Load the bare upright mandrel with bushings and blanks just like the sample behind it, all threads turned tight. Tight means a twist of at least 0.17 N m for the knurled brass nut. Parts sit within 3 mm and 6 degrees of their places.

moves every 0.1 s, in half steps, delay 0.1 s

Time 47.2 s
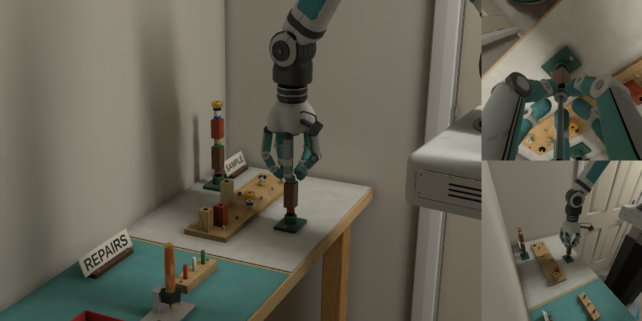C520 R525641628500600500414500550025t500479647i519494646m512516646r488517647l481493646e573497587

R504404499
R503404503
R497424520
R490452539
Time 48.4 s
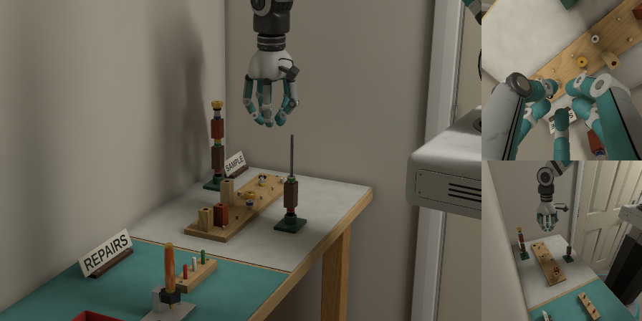C520 R516626664501600499414501550025t500479647i519494646m512516646r488517647l480493646e571506600

R486590556
R490596539
R495584523
R499564509
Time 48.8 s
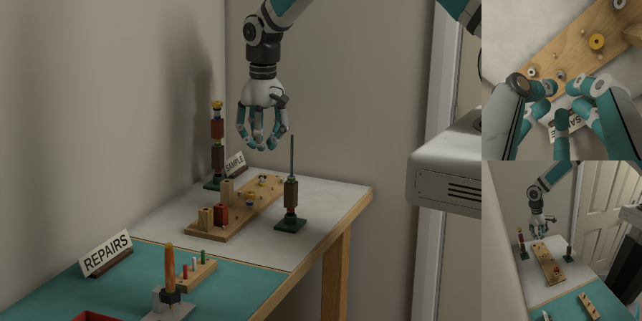C520 R512645677500600499414501551025t500479647i519494646m512516646r488517647l480493646e564523612

R501540502
R502522499
R500508500
hold
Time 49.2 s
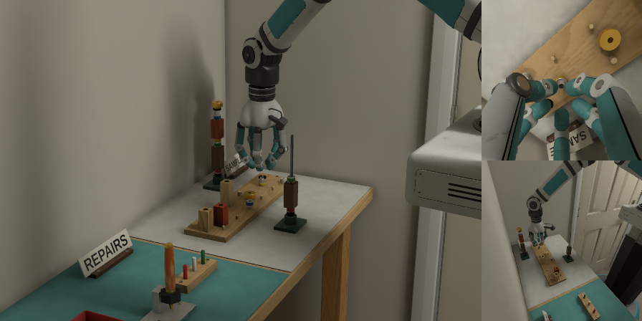C520 R512655678500600500414500550025t500479647i519494646m512516646r488517647l480493646e562530615

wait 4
R501498497
hold
hold
hold
R502512499
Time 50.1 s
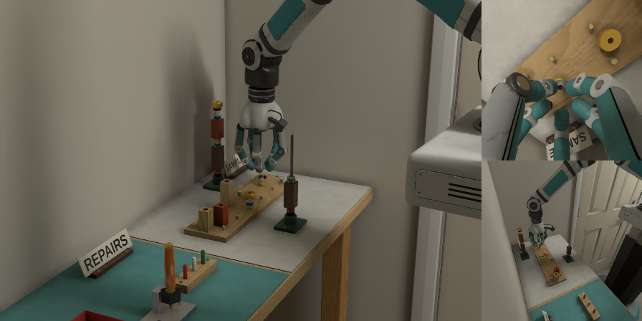C520 R512656678500600500414500551025t500479647i519494646m512516646r488517647l480493646e562530615

R504528499
R504534499
R502532499
R502526499
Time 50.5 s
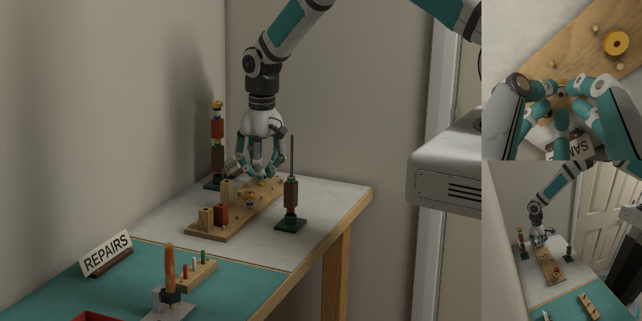C520 R512661678500600500414500550025t500479647i519494646m512516646r488517647l480493646e561533617

R501518497t500503500i499500501m499500501r501498500l501500501
R502510499t500506500i496501501m498497501r503495500l504501501
R502504499i496501500m497496500l504502500
Rt500506500i494502500m497495500r504495500l506502500
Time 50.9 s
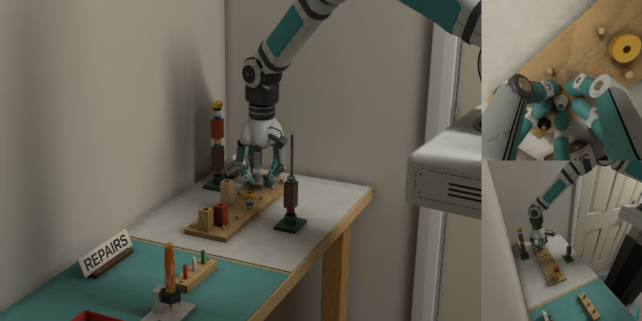C520 R512665678500600500414500551020t500483647i518494647m511515647r489514647l482493647e560536618

Rt500506500i494502500m496495500r504495500l506502500
Rt500506500i495502500m497495500r504495500l505502500
Rt500500499i499501499m499499499r501500499l506502499
Rt500506497i494502497m496495497r504495497l505502498
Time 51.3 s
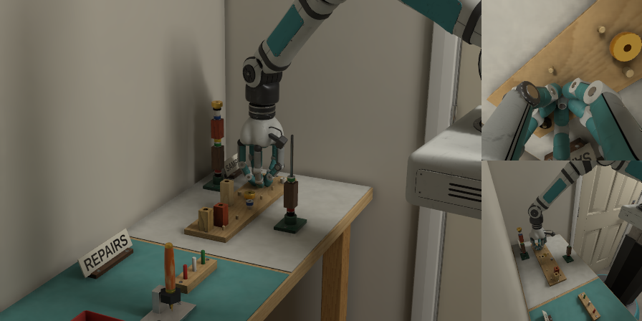C520 R512665678500600500414500551012t500487648i514495648m509512648r491512648l486495648e560536618

Rt500511494i486504492m491489492r509488492l512504493
Rt500516491i480506487m487483487r513483487l518506488
R503496497t500516490i478507485m486481485r514481485l519506486
R503484497i479507486r514482486
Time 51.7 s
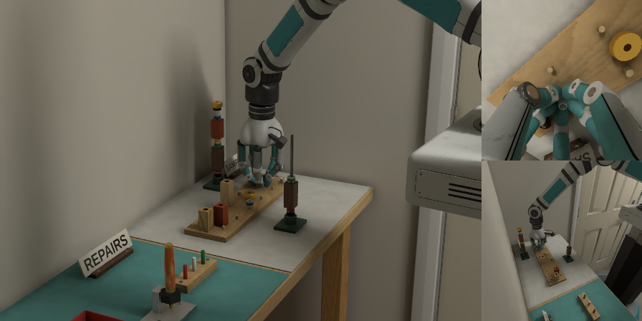C520 R512665678500600500414500551010t500488647i513496647m509511647r492511647l488496647e560536618

R501462497t500515491m487482486l518506488
R502440495r515483486
R504420488
R506404481
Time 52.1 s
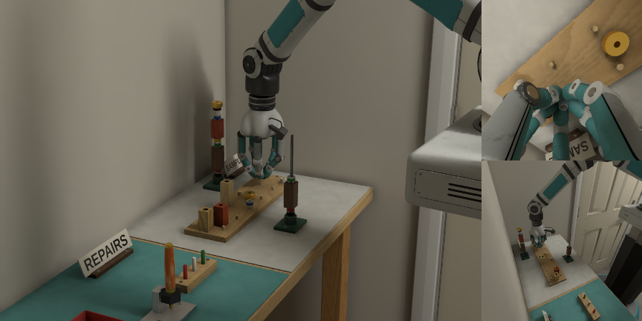C520 R512658678500600500414500551010t500489647i513496647m508512647r491510647l489496646e562531616

R510402467
R513408453
R516416442
R519424432499502498500
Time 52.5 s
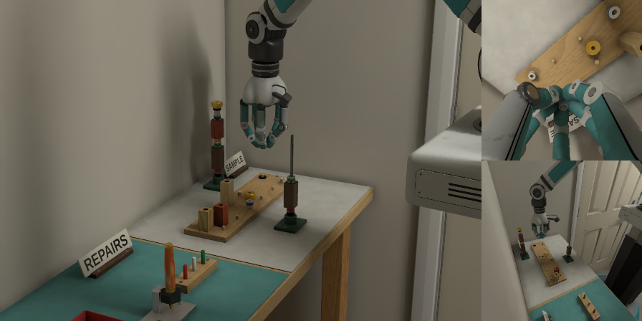C520 R514638671499600500414499550010t500489647i513497647m508512647r492510647l489496646e567515607

R522434423
R523444416i479506487m487481486r516484486l517506489
R524452411
R525462409
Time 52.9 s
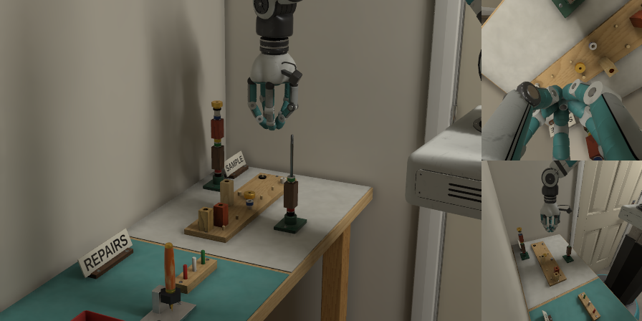C520 R518623655500600501414500551010t500489647i513496647m509512647r492511647l489496646e574500594

R527472408
R526480410
R520490429
R513500453m485482485r515483486
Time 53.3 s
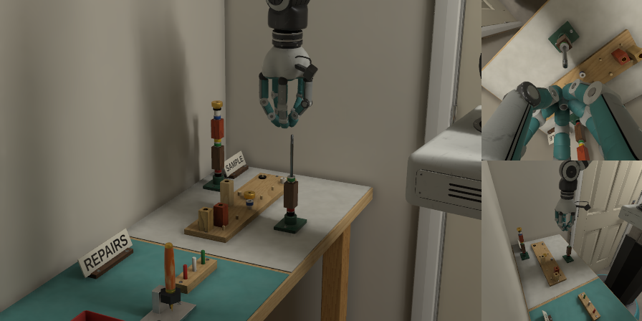C520 R524617634500600501414500551010t500489647i513496647m509511647r493511647l489497646e582490580

R508504476
hold
hold
hold
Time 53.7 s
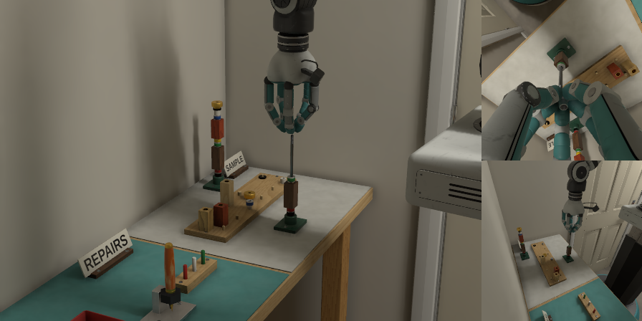C520 R525617628500600500414500551010t500489647i513496647m509511647r492511647l489497646e584489577

hold
hold
R503498501
Rt501514492i479507486m485482485l517505489
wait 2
R504500501
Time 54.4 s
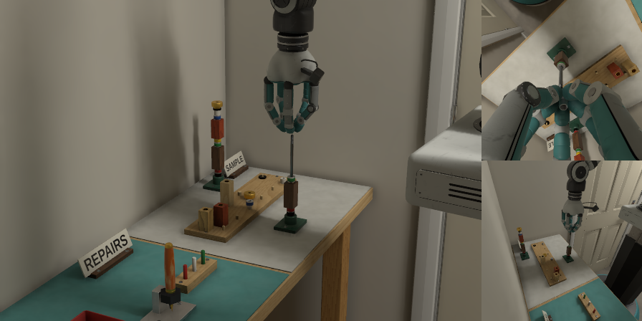C520 R525617628500600500414500551010t500488647i513497647m509511647r492511647l489497646e584489577

R507504502501498502500
R508508504
R505508502
R504508501
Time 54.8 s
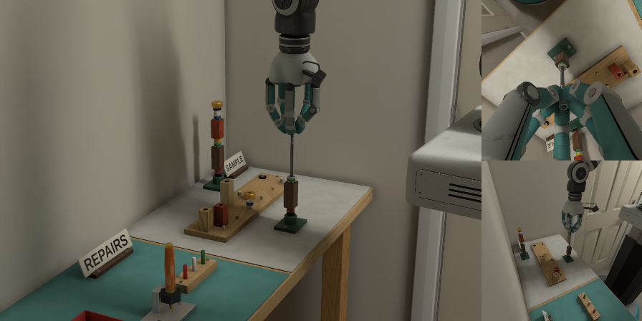C520 R526618629500600500414500550010t500488647i513497647m509511647r492511647l489497646e584489577

R504506499
R504506499
R503508501
R503506501
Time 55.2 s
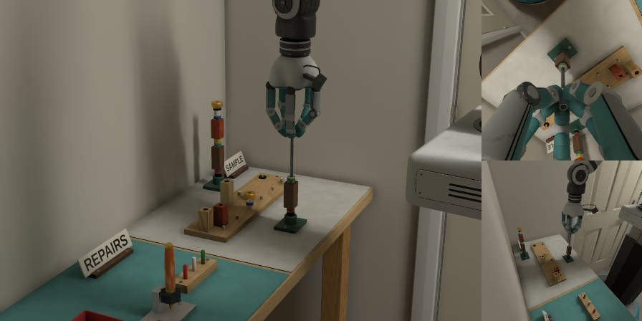C520 R526620628500600500414500550010t500488647i513497647m509511647r492511647l489497646e583489578

Rt501514492i478505486m484481485r516483485l516505490
hold
hold
R504518501
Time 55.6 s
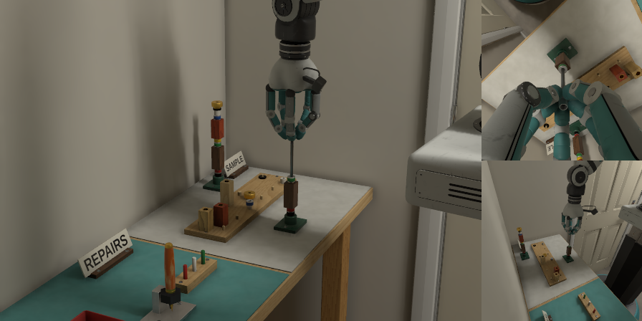C520 R526621629500600500414500550010t500488647i513496647m509511647r492511647l489497646e583490579

R503540501
R503560501t501514492i479508486m484481484
R504570501t501514492
R504566501t501514492
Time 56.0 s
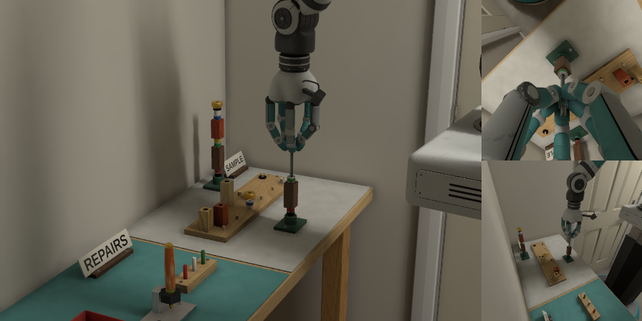C520 R526629629500600500414500550010t500488647i512495647m509511647r493511647l489496646e579492582

R504556501t501514492
R503534501t501514492
R503516501t501511494i484506490m488485489r512487490l512504493
Rt500504498i494502497m496495497r504496497l504501498
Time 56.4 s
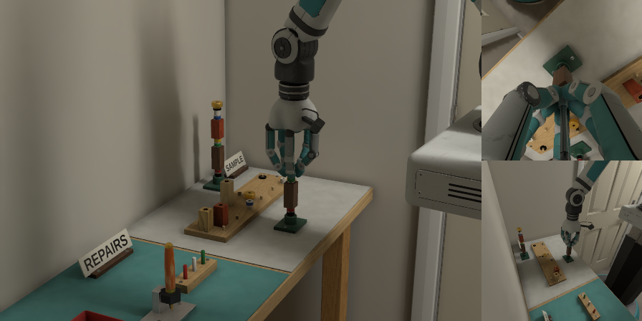C520 R526641629500600500414500550010t500488647i513496647m509511647r493511647l489496646e573497587

Rt500499500i500499500m500501500r500501500l499500500
Ri500499500m500501500r500501500
Ri500500499m500501500r500501500l499500500
Rt500499500i500500499r500501500
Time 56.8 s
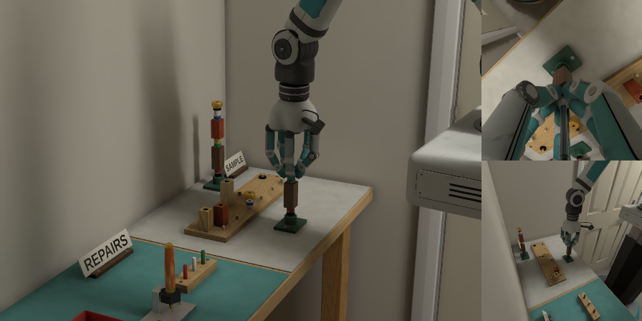C520 R526641629500600500414500550013t500486648i515495648m510513648r492512647l487496647e573498588

Rt500497499i502500499m501502499r498502499l497499499
Rt500495499i504499499m502503499r497503499l496499500
Rr498502499
Rt500498500i501500500m500501500r499501500
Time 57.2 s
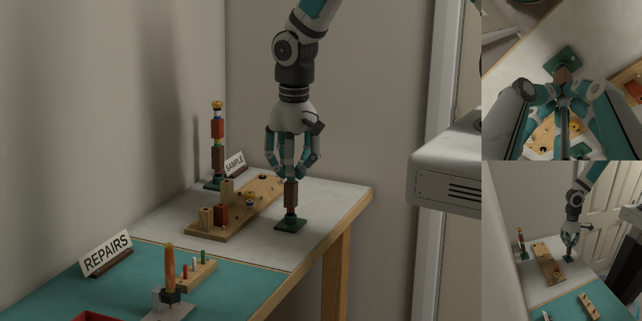C520 R526642629500600500414500550018t500484647i516494647m511514647r490514647l485495646e573498588

Rm499499499
Rt500501500i499501500
Rm499499500
Ri499500500
hold
Rt500498500i501499500m501501500r499501500l498499500
R501496497t500497500i502499500m502502500r499502500l497499500
R499492496t500502500i498501500m499498500r501499500l502500500
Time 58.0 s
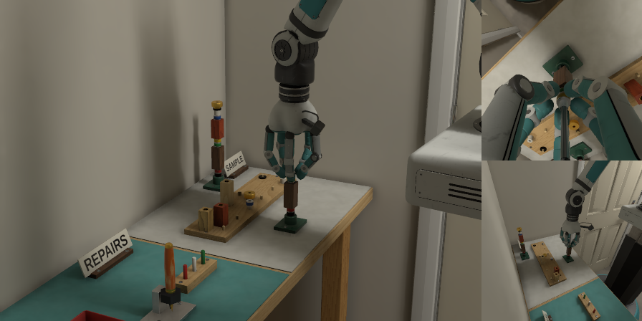C520 R526642629500600500414500550021t500481647i517494647m511515647r489515647l483495646e573498588

Rt500505500i495502500m497496500r503496500l504501500
hold
R502498499t500505500i495502500m496495500r503496500l505502500
Rt500505500i495502500m497495500r503495500l505502500
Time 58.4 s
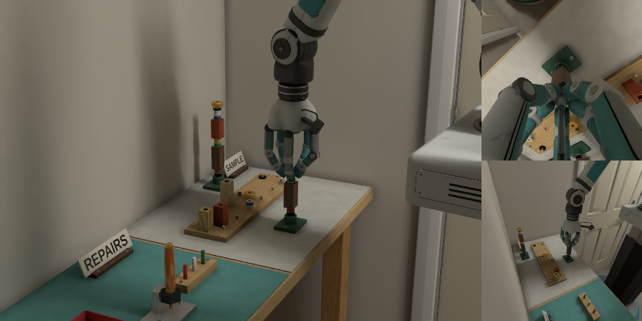C520 R526641628500600500414500550014t500485647i514496647m509512647r491513647l485495647e573497587

Rt500501499i498501499m498498499r501498499l502501499
Rt500506496i491503494m494492494r506491494l509503494
Rt500512492i483505488m489485487r511485488l517505488
Rt500515491i480506486m487482485r513482485l521507486
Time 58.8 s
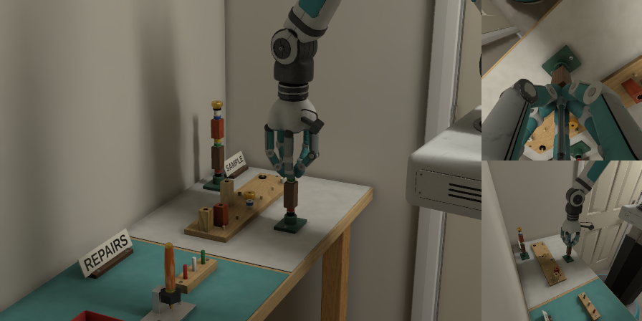C520 R526641628500600500414500550010t500486646i512496646m507510647r492511647l487495646e573497587

Rm488483486
R502498499500506500500r511483487
R502496499500544500500
R502496499500582500500m488484487
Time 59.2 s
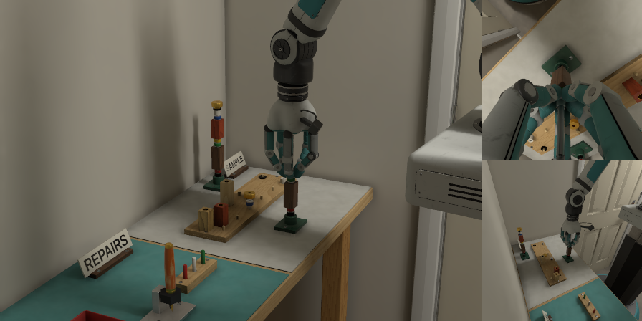C520 R526641628500600500417500556009t500487646i511496646m508509646r493511646l487496646e573497587

R502498499500600500500
R502498499500596500500i483509488m485487487r508481487l521502486
R502500499500560500500m483488487l521499487
R504504499t500510494i487508491m489490491r506486491l516501491
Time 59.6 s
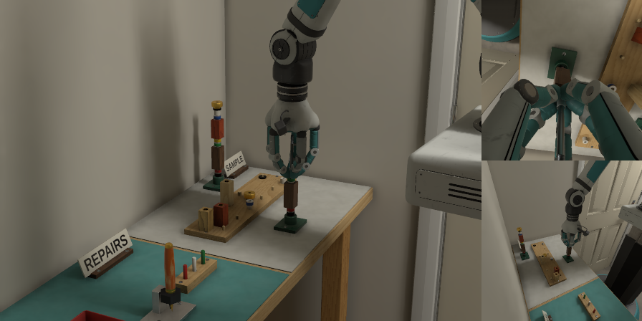C520 R525641628500600500471500596009t500487646i511494646m510507646r494512646l486499646e572498587

R504504499t500504498i495502497m496496497r503495497l506501497
R504504499t500499500i500499500m501499500r502501500l500502500
Rm501500500r501501500l500501500
Rt500499500i500499500m501500500l499501500
Ri501499499m501500499r500501499
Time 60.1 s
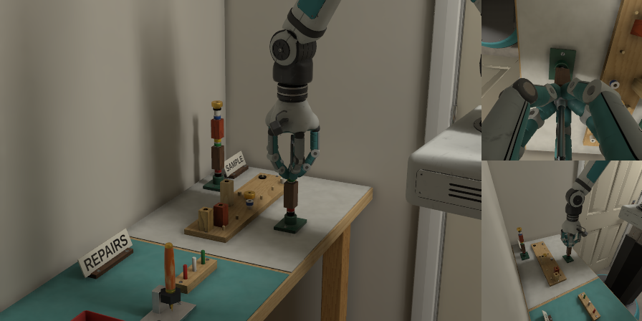C520 R526642628500600500474500597013t500486646i512494646m511509647r493514647l485498647e572498587

Rt500497499i503499499m502502499r499502499l497499499
R502500499501500502500t500494499i506499499m503506499r496504499l495497499
Rt500495500i506500501m502507500r495503500l496496500
R503498501m500506501r496501501l498496501
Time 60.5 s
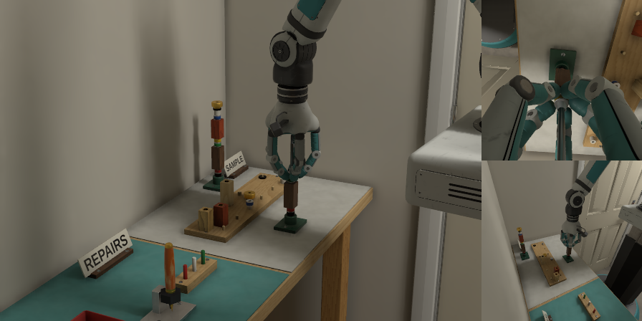C520 R526642628500600500474500597018t500483646i514493645m513511645r492516646l483498646e572498588

hold
Ri501501501
hold
Rm499500500
hold
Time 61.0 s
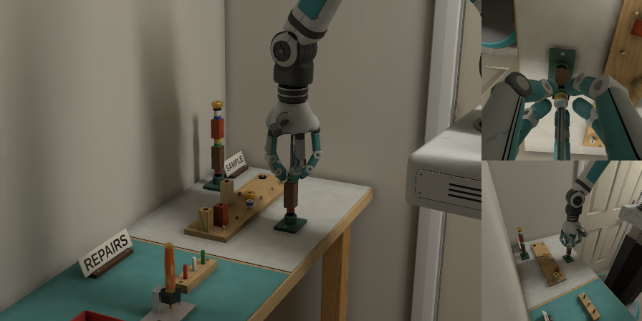C520 R526642628500600500474499597025t500479646i519494647m512516646r488517647l480494647e572498588

hold
R502494499
R504492499t500501500i498501500m499499500r501498500l502500500
R504494499t500504500i495502500m498496500r503496500l505501500
R503496501i494502500r503496500
Rt500504500i494502499m497496500r503495500l505502500
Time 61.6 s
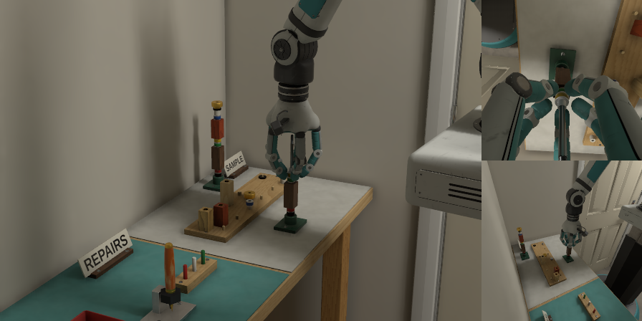C520 R526641628500600500474499597022t500481646i518494647m511515646r489515647l482494647e573497587

Rt500504500i494502499m497496500r503495500l505502500
Rt500504500i496501499m497496500r503495499l506502499
Rt500504500i499500499m497496500r500499499l501500499
Rt500503498i493502496m496496497r504494496l507502496
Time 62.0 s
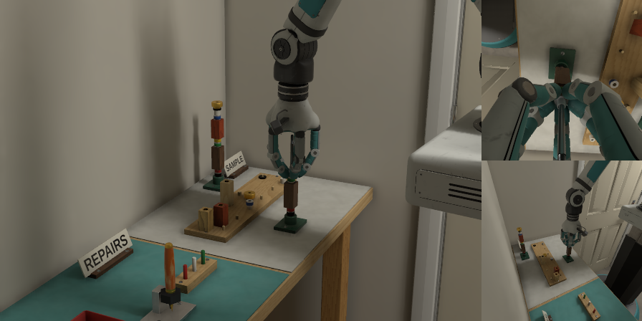C520 R526641628500600500474499597013t500485647i513496648m509512647r492512648l486495648e573497587

Rt500508495i485505491m492489491r509487491l515505491
Rt500513491i478507486m488483486r513481486l522507486
Rt500514491i479508485m488483486r514481485l522507485
Rt500513492i479508486r513482486
R502498499500494500500
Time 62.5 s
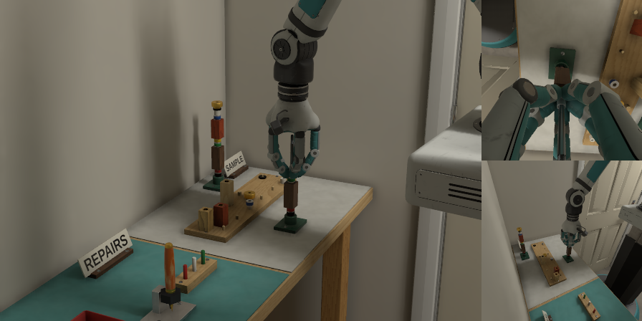C520 R526641628500600500474499597010t500487646i512496646m507510646r493511647l487496647e573497587

R502498499500456500500l521507486
R502498499500416500500
R502498499500400500500
R502498499500404500500i479504486m490483487r516484486l520509486
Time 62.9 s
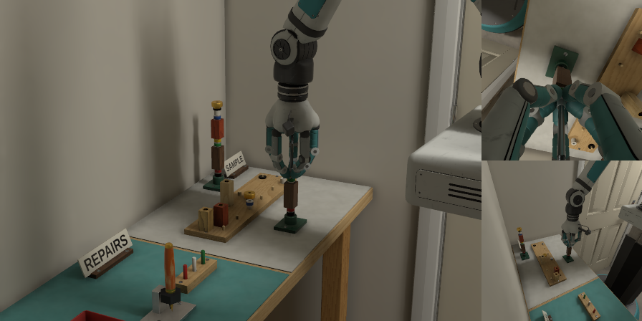C520 R526641628500600500445500583010t500487646i512498646m506511646r490509647l488495647e573497587

R502500499500440500500i479501487m492482487r518486486l519512486
R502504499t500510494i484502490m494486491r513488490l514509490
Rt500503498i494500497m498495497r505496497l505503497
Rt500499500i500501500m500501500r499500500l500499500
